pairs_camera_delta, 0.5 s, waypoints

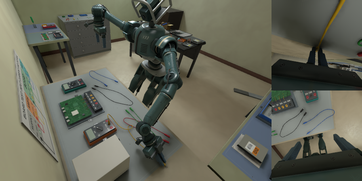R -263 -359 963, -6 75 66, -57 -57 60, 110. L 137 366 649, 49 86 14, 65 -46 60, 10. Base. Camera 709, 6 -75 -66

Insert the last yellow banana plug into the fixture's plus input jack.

R: position x=+0 y=+1 z=-1 rotation rx=+0.1 ry=+0.0 rz=+0.0 | L: position x=-10 y=-41 z=-26 rotation rx=+2.2 ry=+5.2 rz=+2.5 grip=-10 | base forward=+0 left=+0 turn_left=+0.0
